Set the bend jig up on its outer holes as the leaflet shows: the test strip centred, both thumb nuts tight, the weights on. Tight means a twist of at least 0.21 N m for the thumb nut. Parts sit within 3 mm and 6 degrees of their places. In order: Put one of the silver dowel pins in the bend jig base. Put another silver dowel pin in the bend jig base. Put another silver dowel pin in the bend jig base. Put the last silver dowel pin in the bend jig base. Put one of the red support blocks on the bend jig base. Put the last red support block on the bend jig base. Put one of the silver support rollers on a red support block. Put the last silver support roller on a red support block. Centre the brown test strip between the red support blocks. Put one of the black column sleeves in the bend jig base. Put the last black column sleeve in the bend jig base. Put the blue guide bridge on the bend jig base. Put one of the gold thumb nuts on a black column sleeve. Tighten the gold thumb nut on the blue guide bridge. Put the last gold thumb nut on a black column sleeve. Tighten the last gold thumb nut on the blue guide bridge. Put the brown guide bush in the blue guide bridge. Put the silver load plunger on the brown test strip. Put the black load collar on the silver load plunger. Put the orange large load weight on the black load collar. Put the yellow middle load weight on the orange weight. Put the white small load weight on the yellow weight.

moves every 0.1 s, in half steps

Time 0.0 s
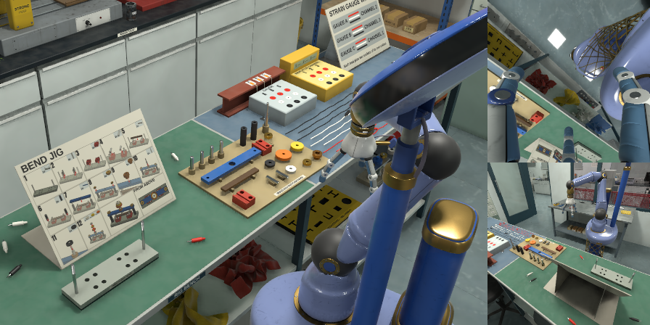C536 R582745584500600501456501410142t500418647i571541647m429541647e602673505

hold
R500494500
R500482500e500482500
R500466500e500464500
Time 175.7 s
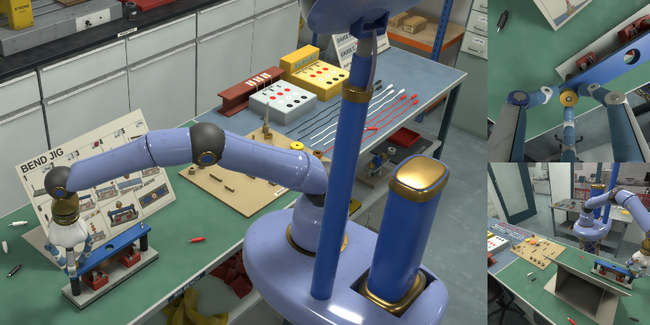C536 R406773519498600501597502475036t500474646i522513647m477514647e485687527

Rt500505500i496498500m505497500
Rt500501500i497499499m503498499
Rt500505498i492496496m507495496
Rt500508496i488493494m511493494
hold
R498498500t500508497
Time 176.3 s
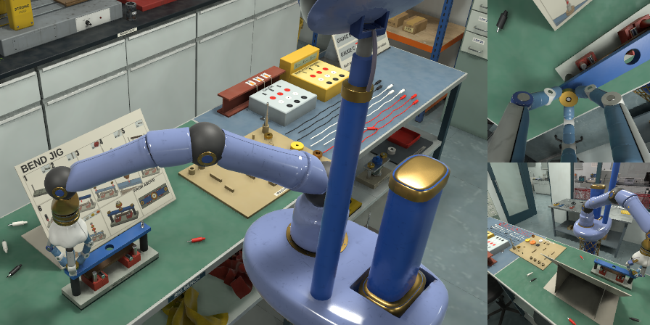C536 R406774519498600501597502475025t500480646i517510646m482511646e485687527

Ri489494495m510494495
R500498500500508500500i488493494m511493495
R500498500498548502500t500509496i486492493m512492494
R500498500498590502500m513491494
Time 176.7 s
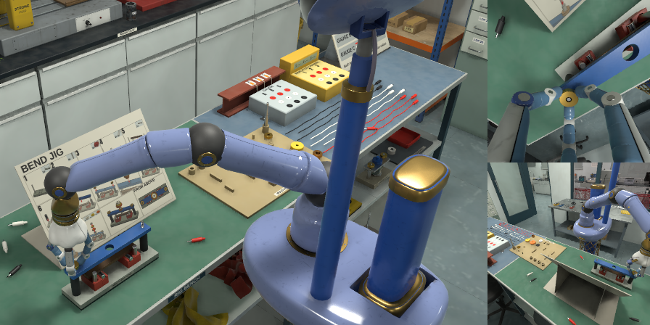C536 R406774519498600501592502461025t500480646i518510646m482511646e485687527

R500498500498610502500t500510495i484492492m514491493e505508476
R498498500497616503500
R498496500497616503500
R498496502497614503500
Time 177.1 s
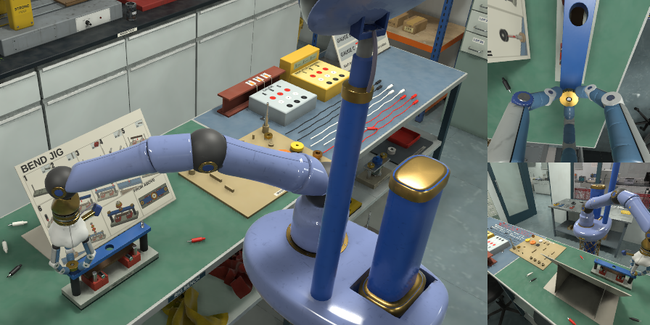C536 R406774519498600501542501409024t500480645i518510646m483511646e486688523

R498498500498616502500e503508479
R498496500498616502500
R498496502498616502500e503512477
R498496502497616503500
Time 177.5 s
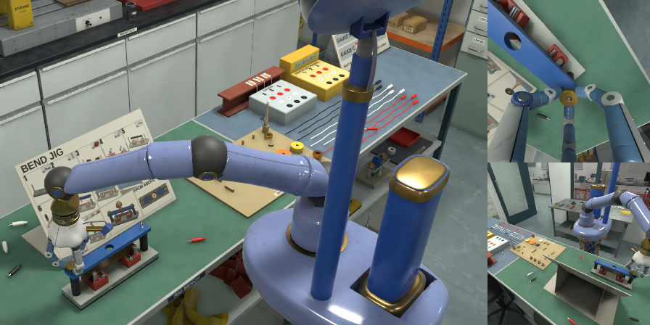C536 R406774519499600501449500414024t500480645i518509646m483511646e486690518

R498496502497616503500
R498496502497614503500
R498496502498616502500
R498496502498616502500e503514479
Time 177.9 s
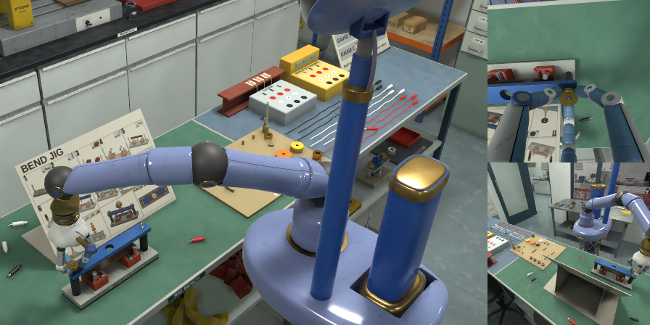C536 R406774519499600500402499482024t500479645i518509646m483510646e487692515

R498496502499614504500
R498496502499616504500
R499496504497616503500
R499496504497616503500
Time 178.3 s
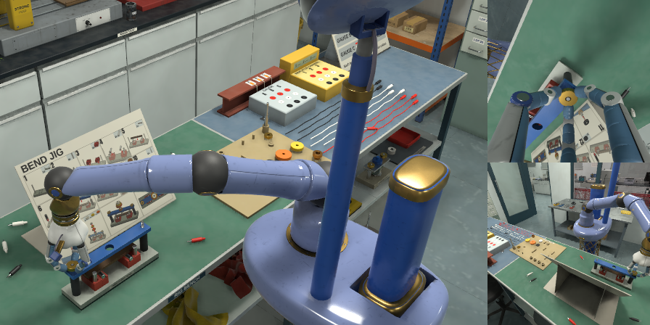C536 R406774519499600501422499563024t500479646i517509646m482510646e487695512

R500496502498614502500e505514485
R500496502498614502500
R500496502497616503500
R500494502497616505500e503510485
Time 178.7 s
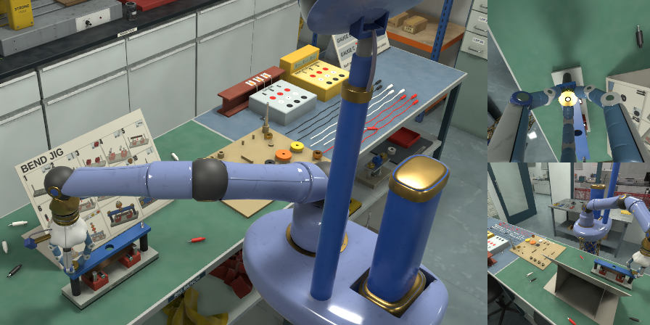C536 R406774519499600500497500600024t500479645i517509646m482510646e487698509

R500496502498614502500
R500496502498616502500
R498494502497616503500
R500496500497616503500e502514489
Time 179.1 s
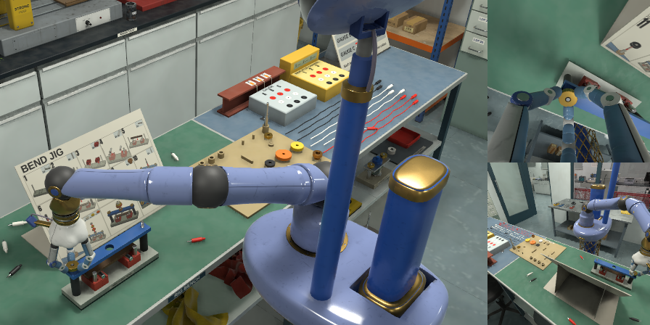C536 R406774519499600500574501568024t500479645i516509646m481510646e488700507

R500496500498616502500
R500494500498608502500i486491492m515491492
R498496500498568502500
hold
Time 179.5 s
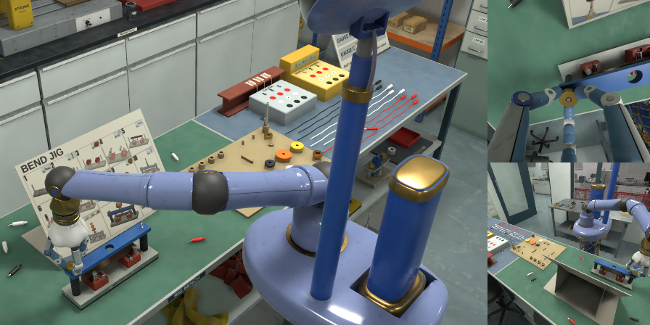C536 R407775519499600501600501505024t500480645i517510646m482511646e488703506

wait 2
Rt500505498i492495496m507494496
R500494502t500499500i499500500m500499500
Ri501500500m499500500
R500496500500500500500t500498500i501500500m499501500
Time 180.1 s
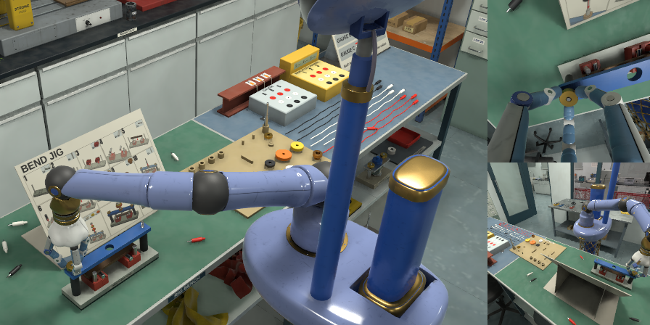C536 R406774519498600501600502501028t500479646i518510647m480512647e488702505

Rt500498500i502501500m499501500
Rt500497500i502501500m498501500
Rt500498500i503502500
Ri503502499m498501499
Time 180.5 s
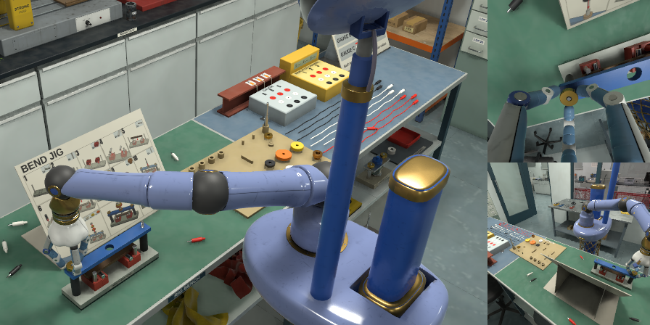C536 R406774519498600501600502501033t500476646i521512647m478513647e488702506

Rt500498501i503502500
Rm499500500
R500498500500474500500
R500498500502428500500t500498500e500494502
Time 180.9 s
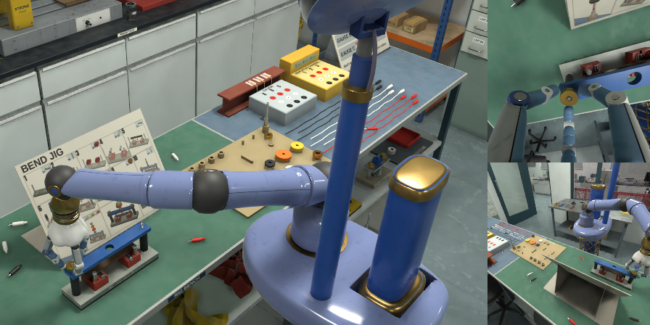C536 R406774519498600501600502508037t500474646i523513647m477514647e488702506

R500500502503396497500
R500500500503386497500t500499500
R500498500503386497500e501490506
R500498500504386499500
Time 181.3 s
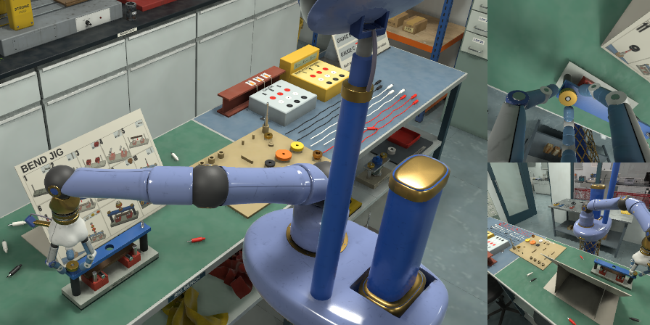C536 R406774519498600501555500584038t500473646i523513647m477513647e488700507

R500500500503384497500
R500500502503384497500
R500498502502384498500e500490508
R502498500502384498500
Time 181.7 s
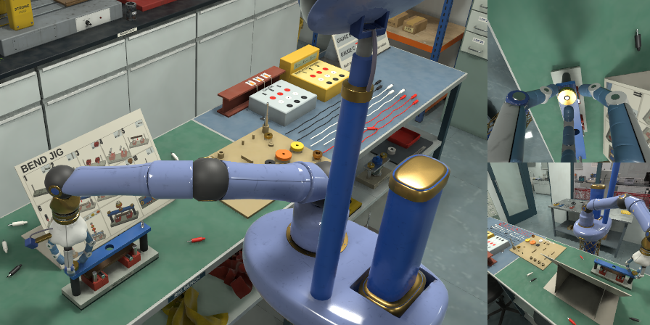C536 R406774519498600501472499596038t500473646i523513647m477513647e488697509

R500500500503386497500
R500500500503386497500
R500500500503384497500
R500498500503384497500e500490510
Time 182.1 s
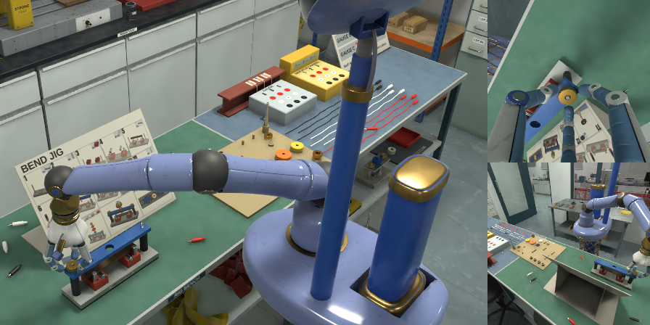C536 R406774519498600501409498541038t500473646i523513647m477513647e487694512

R500498502503386497500
R502500500502386498500
R502500500502384498500
R500498500503384497500e497494513
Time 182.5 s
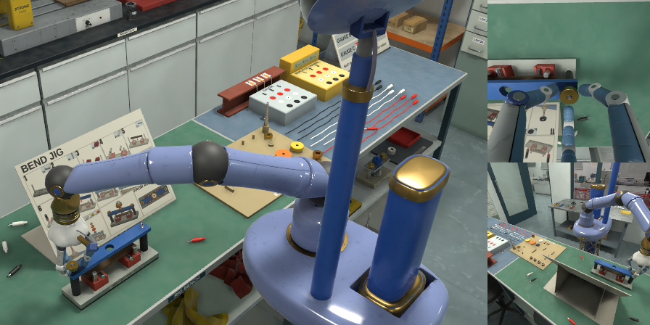C536 R406774519498600501409498458038t500473646i523513647m477513647e487691516

R500498500503386497500
R500500500503386497500
R500500502503384497500
R500500500503384497500
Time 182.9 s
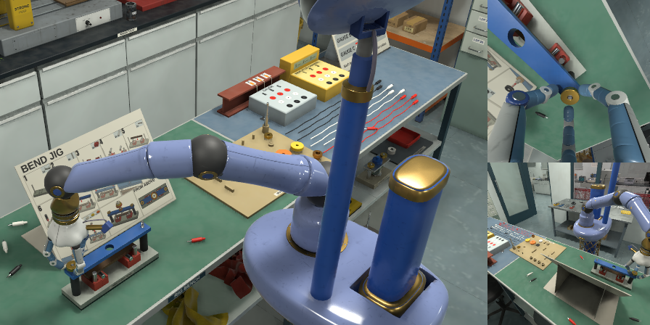C536 R406774519498600501473501404038t500473646i523513647m477513647e486690519

R500498498502386498500i501500500e499494513
R500498500502386498500
R502500500503386497500
R500500500503386497500
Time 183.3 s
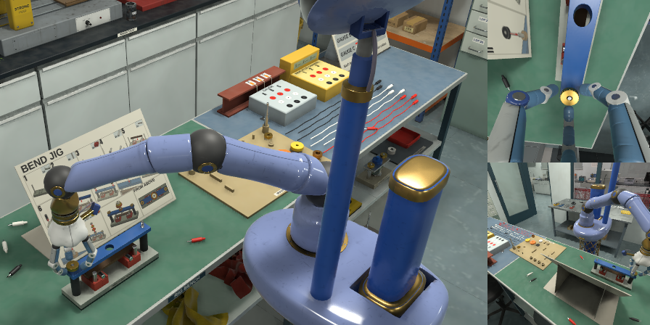C536 R406773519499600501555502416038t500473646i524513647m477513647e486688523

R500500500502384498500
R500500500502384498500e500494516
R502498500502410500500
R502498500500456500500
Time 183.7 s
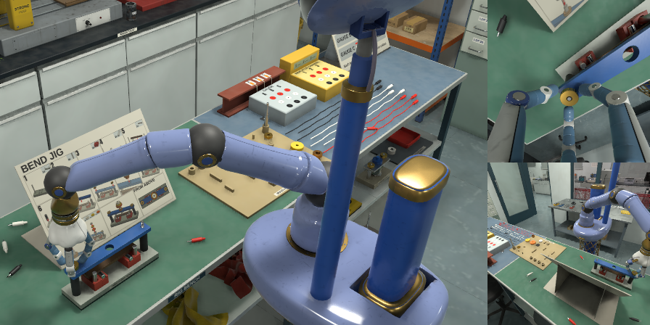C536 R406773519498600501596502474038t500473646i524513647m477513647e485687526

R500500500500490500500
hold
hold
R502500500t500505500i495498500m505497500
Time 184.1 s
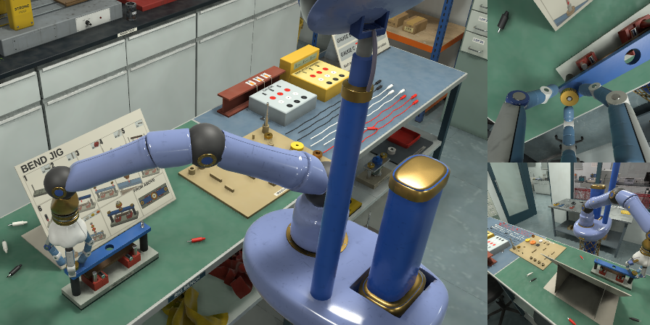C536 R406773519498600501597502475038t500473646i524513647m477513647e485687527

hold
Rt500505500i495498500
R500502500500508500500t500501500i499499500
R500502502498548500500t500504499i495497498m506497498
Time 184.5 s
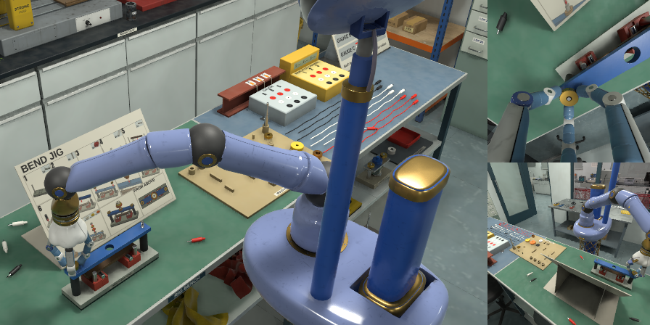C536 R406774519498600501595502468028t500478646i519511647m481511647e485687527

R500500502498590502500t500508497i489494495m511494495
R500498500498610502500t500509496i487493494m513492493
R500498500497614503500t500509496i487493494m513490493e503508477
R500498500497616503500t500510496i486492493m514490492
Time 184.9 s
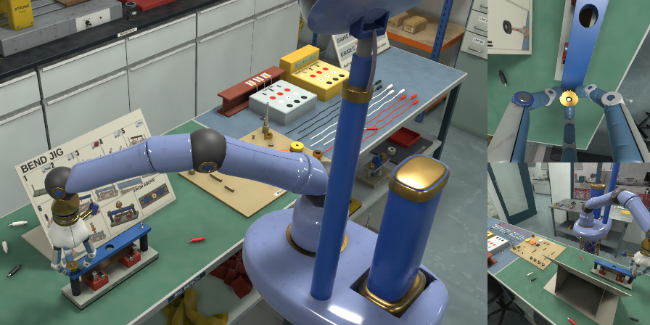C536 R406774519498600501542501409024t500480646i518509646m483511646e486688523

R500498502498616502500t500510495i484492492m515489492
R498498502498616502500
R498498502497616503500
R500498502497614503500e503510479
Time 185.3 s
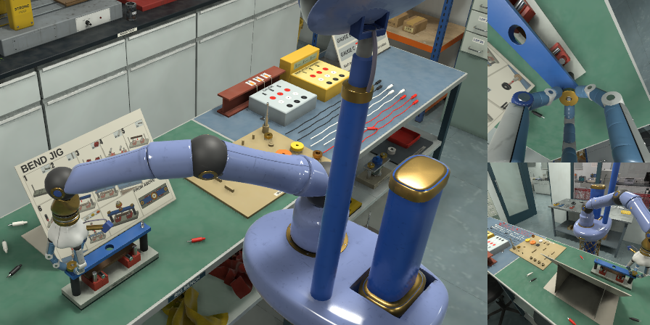C536 R406774519498600501459500409024t500480645i518509646m484511646e486690519

R500498502497616503500
R498498502498616502500
R498498502498614502500
R498498502497614503500
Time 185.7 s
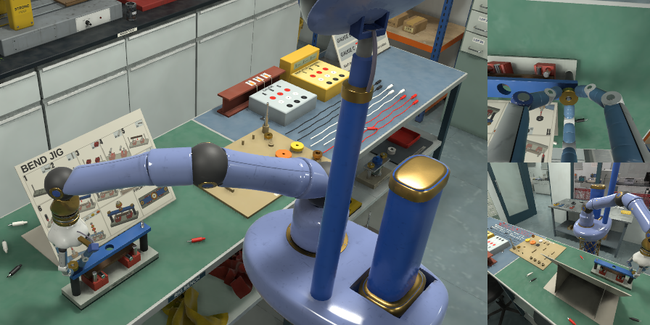C536 R406774519499600501408499462024t500480645i518509646m484511646e487692515

R500498502497616503500i484494492m513490492e504512481
R500498502497616503500
R500498502498614502500
R500498502498616502500
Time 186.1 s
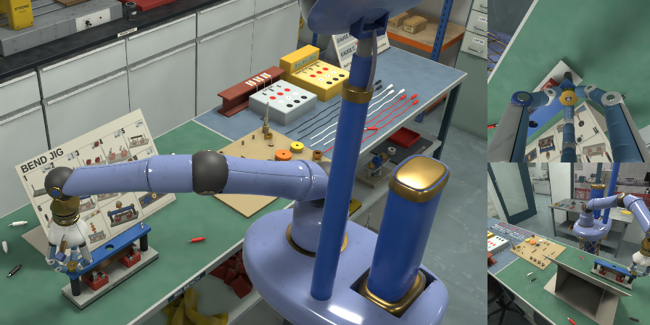C536 R406775519499600501416499554024t500480645i518509646m483510646e487695512

R498498502497616503500
R500496502497616505500e502512483
R500496502498616502500
R500498502498614502500
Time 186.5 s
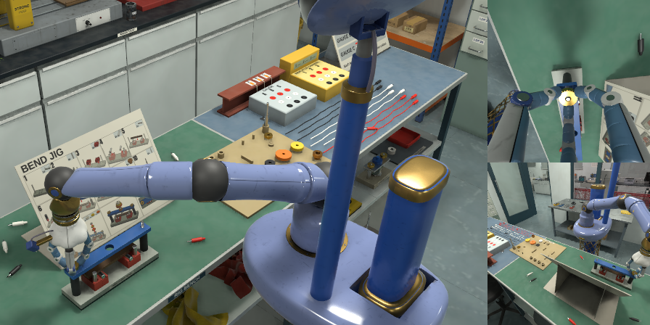C536 R406775519499600501487499599024t500479646i517509646m483509646e487698509

R500498502497614505500
R500498502497616505500e502514483
R500498500497616503500
R498496500497614503500
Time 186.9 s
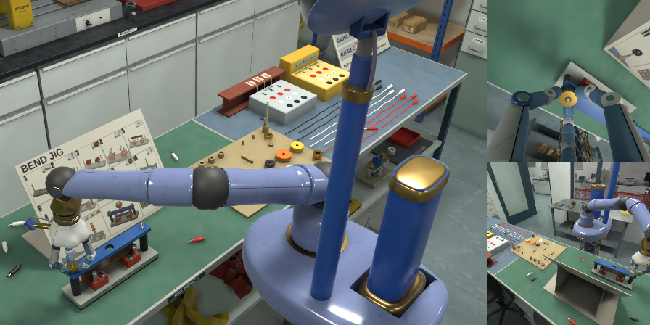C536 R407775519498600501566501575024t500479645i516509646m482510646e488700507

R498498500497614503500i486494493m516491491
R500498500498616502500
R500496500498608502500e498516490
R498496500498568502500
